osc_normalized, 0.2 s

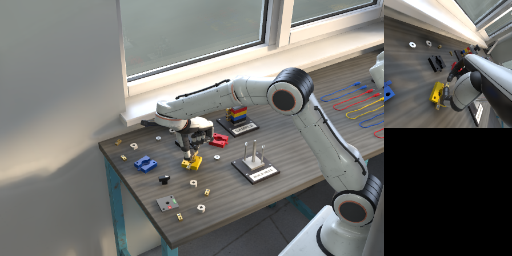R 656 -2 26, -18 -8 -98, 33 -94 2, 10, tips 26 44 155, 26 86 157, 9 64 89, -15 61 79, -31 60 72. Base. Camera -245 1021 1128, 54 -60 -59, -74 -67 0

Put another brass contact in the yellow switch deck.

[0.017, 0.002, 0.005, 0.053, -0.080, 0.111, 1.00, 0.000, 0.000, 0.000, 0.000, 0.000, 0.000, 0.000, 0.000, 0.000, 0.000, 0.000, 0.000, 0.000, 0.000, 0.000, 0.000, 0.000, 0.000]
